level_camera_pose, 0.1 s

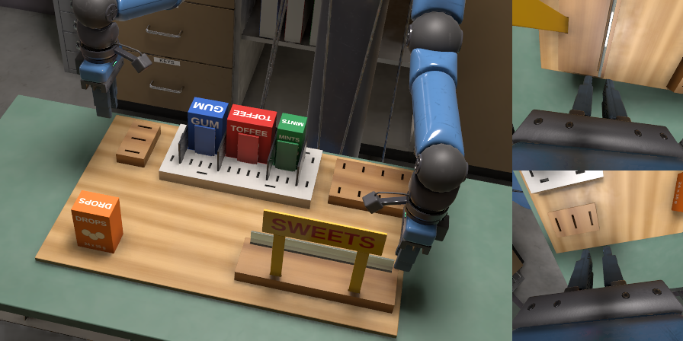R -246 924 1114, 0 100 0, -22 0 -98, 20. L 307 997 818, -7 100 1, 22 0 98, 20. Base. Camera 1078, 3 70 72, 100 -5 0
R439731528500600500478500402020 L577749455493600501522500598020 B500500500

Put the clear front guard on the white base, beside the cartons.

L576753455493600501522500598020
